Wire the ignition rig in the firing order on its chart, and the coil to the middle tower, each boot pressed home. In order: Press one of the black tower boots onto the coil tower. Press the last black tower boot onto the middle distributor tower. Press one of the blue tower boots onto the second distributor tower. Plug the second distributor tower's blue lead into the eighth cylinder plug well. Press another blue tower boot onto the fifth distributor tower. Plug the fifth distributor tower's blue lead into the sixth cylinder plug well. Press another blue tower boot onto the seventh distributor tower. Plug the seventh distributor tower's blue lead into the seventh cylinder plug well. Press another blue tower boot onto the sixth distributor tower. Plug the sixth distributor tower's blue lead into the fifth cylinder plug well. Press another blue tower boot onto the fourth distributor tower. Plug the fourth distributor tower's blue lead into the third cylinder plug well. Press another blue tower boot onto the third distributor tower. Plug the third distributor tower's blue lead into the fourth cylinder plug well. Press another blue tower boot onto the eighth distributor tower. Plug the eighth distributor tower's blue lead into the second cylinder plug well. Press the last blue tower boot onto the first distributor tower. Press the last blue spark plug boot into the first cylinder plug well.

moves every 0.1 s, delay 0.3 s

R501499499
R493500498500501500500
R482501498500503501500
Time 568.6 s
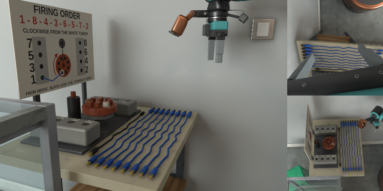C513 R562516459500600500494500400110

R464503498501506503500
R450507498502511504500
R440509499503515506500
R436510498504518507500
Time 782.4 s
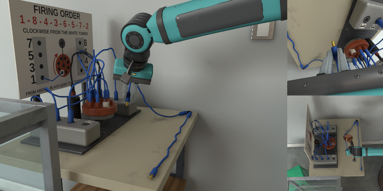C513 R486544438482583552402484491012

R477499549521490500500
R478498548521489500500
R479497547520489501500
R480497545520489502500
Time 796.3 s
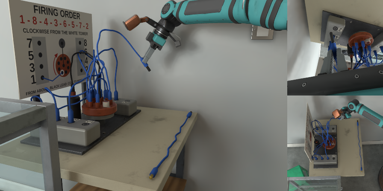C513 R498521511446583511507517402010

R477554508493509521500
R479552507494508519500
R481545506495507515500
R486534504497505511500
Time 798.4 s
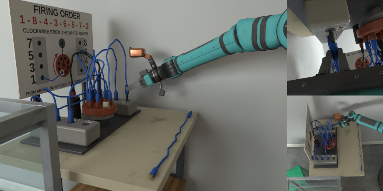C513 R480554516412545513485500401015

R500502499
R501502498
R502503499
R502504500
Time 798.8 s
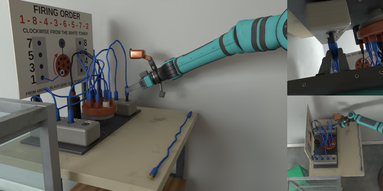C513 R480555516411544513486500401015

R501505500
R500507500
R499509499
R499512500
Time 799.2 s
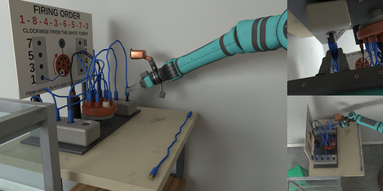C513 R481555516411544513486500401015

R499511500
R500507499
R500507499
R500507499
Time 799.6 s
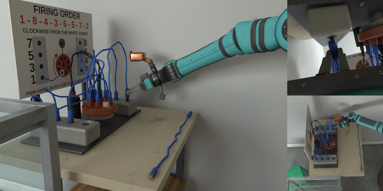C513 R480558516411545513486499401015

R499509499
R499511500
R499512500
R499511500
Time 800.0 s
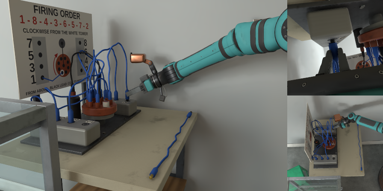C513 R481559516411544513485500401015

R499510500
R499511500
R499514500
R500499499500500500500
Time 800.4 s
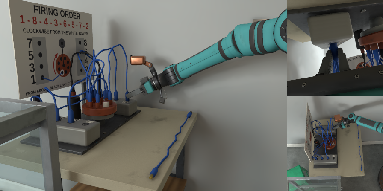C513 R481561516411544513486500401015

R500499500500500498500
hold
R500499499500500499500
hold
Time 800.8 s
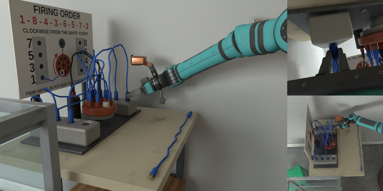C513 R481561516411543513486500401015

hold
R499497499500500499500
R499496499
hold
hold
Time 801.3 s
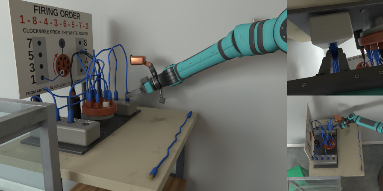C513 R481561516411544513486500401015

hold
hold
hold
R501498499500500500500
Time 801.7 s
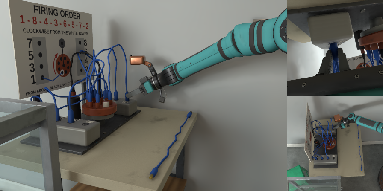C513 R480561516412545513486499401015

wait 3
R501498499500500500510
R501498499500500500507
hold
hold
R503497498
R510494496498502499500
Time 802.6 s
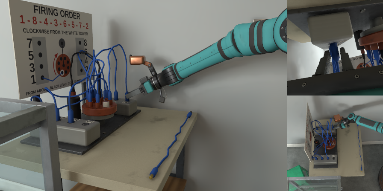C513 R480561516412545513486499401024

R518491492496504498500
R526490485492506496500
R529493475489508494500
R527497463486509492500
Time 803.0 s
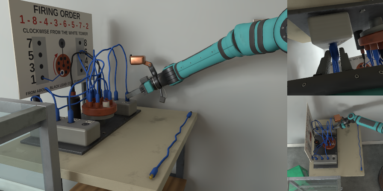C513 R481561516412546513485499401022

R523499454484510491504
R517502449482511491500
R512504448482511490500
R509506448482511490500
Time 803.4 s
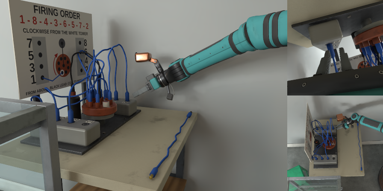C513 R490559509416552514476488404022

R508506450482511490500
R509505452482512490500
R509504453482512490500
R509503453483513490500
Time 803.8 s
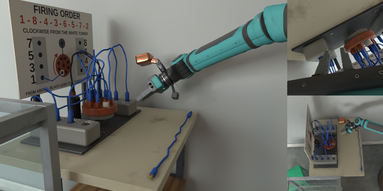C513 R495561491424564512462472412026

R510502454483513491500
R510502455484514491500
R510501455484514491500
R510501456484514490500
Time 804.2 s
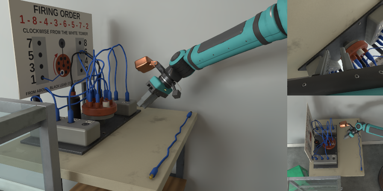C513 R497563475433574508446459426026

R510501456485514490500
R509501456485515490500
R508500454485515490500
R508500454485515489500
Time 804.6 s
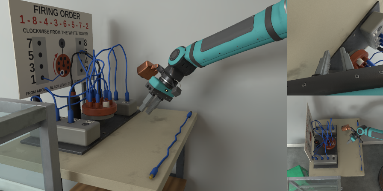C513 R500564460443582503430453445026

R507500453485514489500
R507500453486514489500
R506500452486514489500
R506499451486515488500
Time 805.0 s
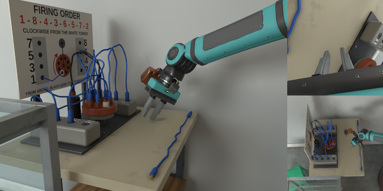C513 R503565445453588497417455468026

R505499451486515488500
R505500450486514488500
R504501449486513488500
R505500448485513488500
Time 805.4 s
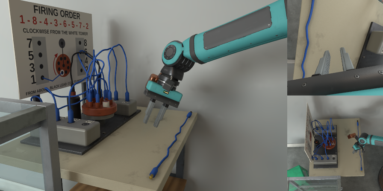C513 R505565428464592489408463491026

R504501448485513488500
R505503449485513488500
R504506454485512488500
R503510463487510490500
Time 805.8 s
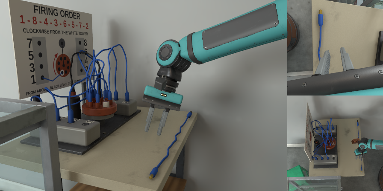C513 R506566411474594479404476512026

R502513475489508492500
R502513486492505495500
R501510493
R501505497498501499500
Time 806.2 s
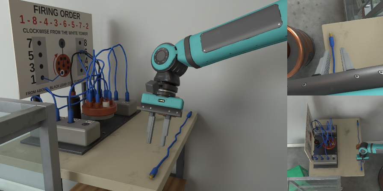C513 R507568395483593467405493530026

hold
R501499499
hold
hold
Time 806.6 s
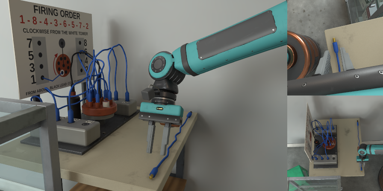C513 R507572392486591461406500534026

R500503497
R499509495
R498516491
R498519490
R499520492
R500518495
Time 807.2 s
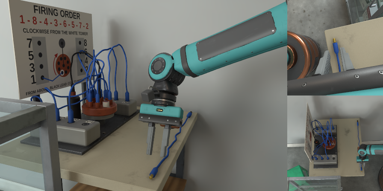C513 R507573391486591461406500534026

R500514498
R500509499
hold
hold
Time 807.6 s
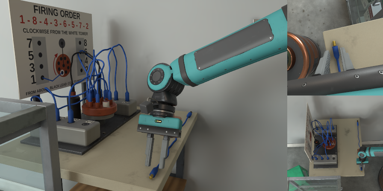C513 R506580389486591461406500534026

hold
R501499499500501500474
hold
hold
hold
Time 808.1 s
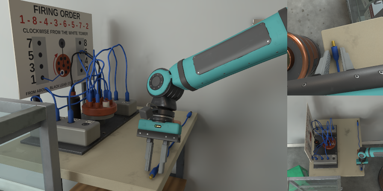C513 R506583389486591461406500534026

hold
hold
hold
hold
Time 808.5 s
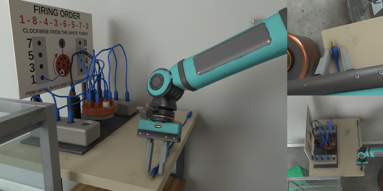C513 R506583389485591461406500535020

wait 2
R501490501503498501500
R500479503506497501500
R499466507511494501500
R498457511514493501500
R496449516518491502500
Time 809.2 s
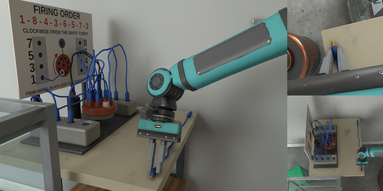C513 R506582389485591461406500535012

R496445520520490503500
R497443521521489503500
R498443522521490503500
R498444523522491503500
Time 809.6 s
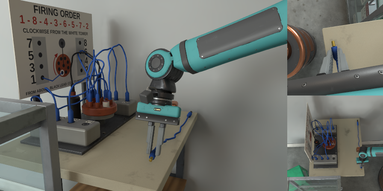C513 R505569392487596474404494527012

R496449526523492503500
R488465536524494503500
R479484546524495502500
R470504554524495501500
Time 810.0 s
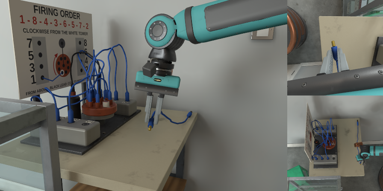C513 R504550400485599497402486512012

R466514556524494500500
R465519556524493500500
R466519554524493500500
R466515553524493500500
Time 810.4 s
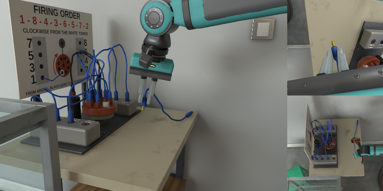C513 R498542415483596523402482500012

R467511552523492500500
R468506551523492500500
R469502550523491500500
R471497549523491501500
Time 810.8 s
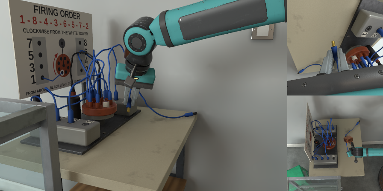C513 R486548434481586547402485487012

R472493548523490502500
R473491548523490503500
R474491546522490503500
R477493539520491503500
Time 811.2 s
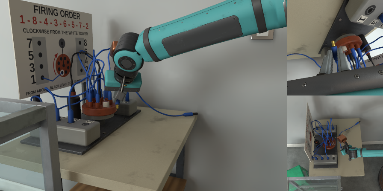C513 R475549452476571566404491474012

R482495531516493503500
R489499521511495502500
R494501513507496501500
R498502506504498501500
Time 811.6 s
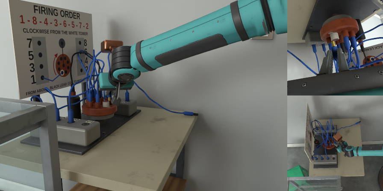C513 R466546468466552578408497462012

hold
hold
R501498499
hold
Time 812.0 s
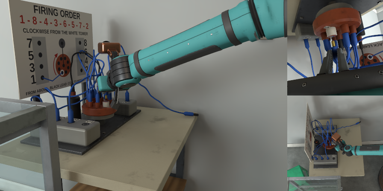C513 R463547474461543581410500457012

hold
hold
hold
R501499498500500499500
